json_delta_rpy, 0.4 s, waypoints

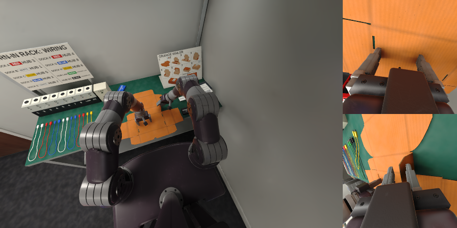R 559 -103 870, 27 57 -78, 2 -81 -59, 31. L 467 55 815, 1 0 -100, 0 -100 0, 90. Base. Camera 3 -22 1657, 48 -16 -86, -32 -95 0

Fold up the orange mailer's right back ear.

{"right": {"position": {"x": 0.8, "y": 43.9, "z": -18.6}, "rotation": {"roll": -4.6, "pitch": 2.3, "yaw": 1.1}}, "left": {"position": {"x": -1.2, "y": 0.5, "z": -9.5}, "rotation": {"roll": -0.1, "pitch": -0.3, "yaw": -0.5}}, "base": {"forward": -0.1, "left": 0.0, "turn_left": 0.0}}
